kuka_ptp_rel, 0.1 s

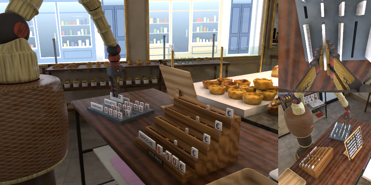R joints -24 38 36 72 0 33 -74, 618 259 84, 1 0 -100, -99 -13 -1, 5. Torso joints 372. Base. Camera -116 -1021 473, 56 79 -25, 81 -58 -2

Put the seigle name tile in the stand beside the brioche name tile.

PTP_REL {A1 0.70, A2 -1.76, A3 0.13, A4 1.35, A5 0.03, A6 0.30, A7 -0.73}
GRIP(0.0)
